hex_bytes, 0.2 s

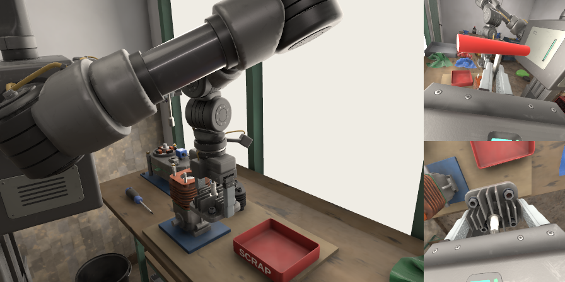R -17 360 618, 0 100 0, 60 0 -80, 92. L -153 172 1001, 25 0 -97, -97 0 -25, 9. Base. Camera 565, -2 32 95, 100 6 0

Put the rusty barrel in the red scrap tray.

8008048E380080080041A800800800800800800F5B800800800
